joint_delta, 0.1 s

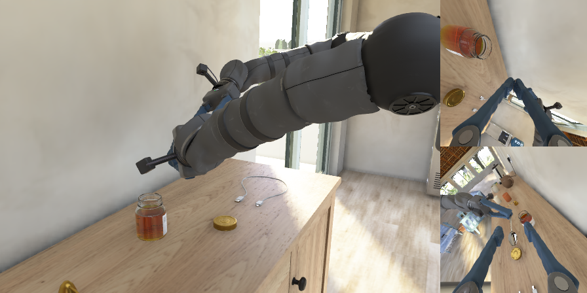R joints 41 91 -55 91 -37 58 -77, 528 -458 226, 55 71 -43, 61 -70 -38, 49. L joints 94 -14 -127 55 34 23 -23, 596 -349 183, 14 -92 -38, 12 -36 92, 1. Camera 649 481 445, -18 -95 -27, -98 18 0

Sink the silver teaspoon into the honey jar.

R494524492448519579428522 L537490494503397469520499
